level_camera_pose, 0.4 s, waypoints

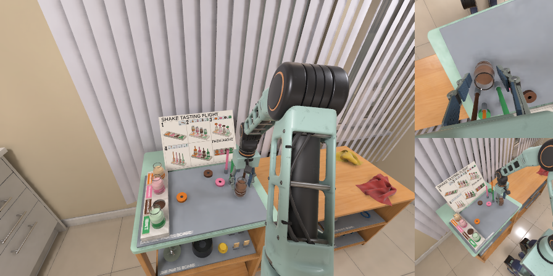R 155 614 526, 0 100 -1, -99 0 -16, 68. Base. Camera 699, 0 57 82, 100 0 0
R539654382500600499401500484068 B500500500

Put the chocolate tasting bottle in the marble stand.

R539658381500600500401500484061
